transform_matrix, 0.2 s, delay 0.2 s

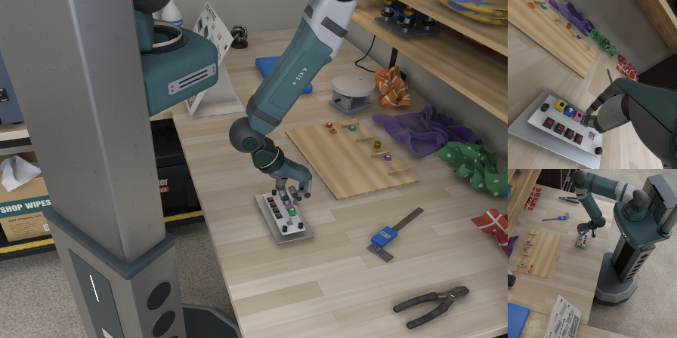R 284 -184 59, 0 0 -100, 74 -67 0, 0, tips 16 38 124, 16 57 126, 6 43 74. Base. Camera -430 -616 761, 64 49 -59, 62 -79 2
matrix: 0.671 0.742 -0.002 0.284 0.742 -0.671 -0.002 -0.184 -0.002 0.000 -1.000 0.059; gripper: 0.000; thumb: 0.016 0.038 0.124; index: 0.016 0.057 0.126; middle: 0.006 0.043 0.074
base: 0.000 0.000 0.000

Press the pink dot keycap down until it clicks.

matrix: 0.645 0.765 -0.001 0.289 0.765 -0.645 -0.001 -0.175 -0.002 0.000 -1.000 0.046; thumb: 0.015 0.039 0.124; index: 0.016 0.056 0.126
